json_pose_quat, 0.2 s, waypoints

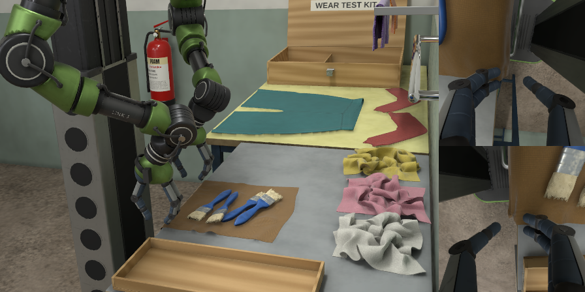R 98 -154 829, 1 0 -100, 100 5 1, 36, tips 0 -27 145, 12 26 147, -12 26 147. L 87 102 831, 1 1 -100, -100 -4 -1, 36, tips 0 27 145, 12 -27 147, -12 -26 146. Base. Camera 628 -1185 1405, -32 89 -34, 95 32 -5
{"right": {"position": [0.098, -0.154, 0.829], "rotation": [0.003, 0.691, 0.723, 0.001], "gripper": 0.036, "thumb": [0.000, -0.027, 0.145], "index": [0.012, 0.026, 0.147], "middle": [-0.012, 0.026, 0.147]}, "left": {"position": [0.087, 0.102, 0.831], "rotation": [0.005, -0.722, 0.692, 0.000], "gripper": 0.036, "thumb": [0.000, 0.027, 0.145], "index": [0.012, -0.027, 0.147], "middle": [-0.012, -0.026, 0.146]}, "base": [0.000, 0.000, 0.000]}

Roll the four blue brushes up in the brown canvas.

{"right": {"position": [0.098, -0.154, 0.839], "thumb": [0.000, -0.027, 0.146]}, "left": {"position": [0.087, 0.102, 0.842], "gripper": 0.037}}
